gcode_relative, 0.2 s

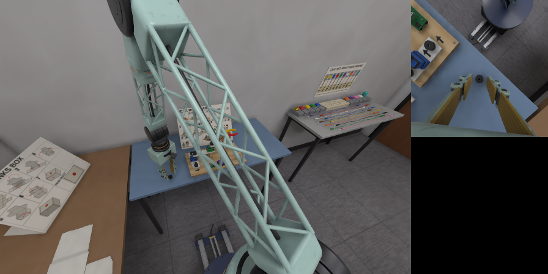R 640 229 52, 0 -1 -100, -58 82 -1, 47. Base. Camera 60 184 826, 71 -23 -66, -31 -95 0

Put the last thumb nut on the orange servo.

G91 G1 X-0.2 Y-0.1 Z-0.7 A0.1 B0.1 C-0.1 S47.0
